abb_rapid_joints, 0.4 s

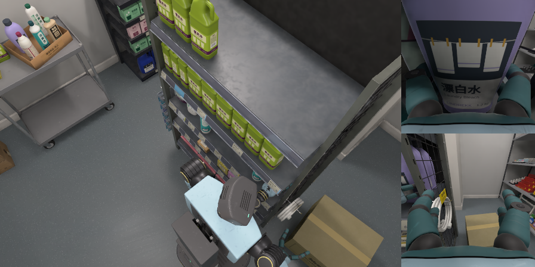R joints -47 67 -38 125 80 75 42, 291 -279 105, 100 1 0, 1 -100 0, 112, tips 19 -67 131, 19 67 130, -19 67 130, -19 -67 131. L joints -1 2 -49 82 82 50 13, 499 -1 66, 100 1 0, 1 -100 0, 104, tips 18 60 131, 19 -60 131, -19 -57 132, -19 58 132. Torso joints 733. Base. Camera -175 -181 1655, 28 39 -88, 77 -63 -3
T_ROB_R: MoveAbsJ [-47.2,67.4,-38.3,124.9,79.8,74.9,41.7], vmax, fine, tool0;
T_ROB_R: g_MoveTo 111.7;
T_ROB_R: Set_thumb [18.9,-67.0,130.5];
T_ROB_R: Set_index [18.6,67.1,130.3];
T_ROB_R: Set_middle [-18.6,67.2,130.3];
T_ROB_R: Set_ring [-18.6,-66.8,130.7];
T_ROB_L: MoveAbsJ [-0.8,1.5,-49.3,81.8,81.9,50.4,13.3], vmax, fine, tool0;
T_ROB_L: g_MoveTo 104.0;
T_ROB_L: Set_thumb [18.0,60.0,131.0];
T_ROB_L: Set_index [18.6,-60.1,131.3];
T_ROB_L: Set_middle [-18.6,-57.3,132.0];
T_ROB_L: Set_ring [-18.6,57.5,131.8];
Set_torso [733.0];
Set_base [0.0,0.0,0.0];

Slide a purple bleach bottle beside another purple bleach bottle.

T_ROB_R: MoveAbsJ [-47.1,67.4,-38.3,124.8,79.8,74.8,41.8], vmax, fine, tool0;
T_ROB_R: Set_thumb [19.0,-67.6,130.8];
T_ROB_R: Set_index [18.6,67.4,130.7];
T_ROB_R: Set_ring [-18.6,-66.7,130.8];
T_ROB_L: MoveAbsJ [-0.8,1.5,-49.1,81.7,82.1,50.1,13.1], vmax, fine, tool0;
T_ROB_L: g_MoveTo 111.7;
T_ROB_L: Set_thumb [18.0,68.8,129.6];
T_ROB_L: Set_index [18.6,-68.9,129.7];
T_ROB_L: Set_middle [-18.6,-68.1,130.5];
T_ROB_L: Set_ring [-18.6,68.0,130.4];
Set_base [0.0,0.2,0.0];
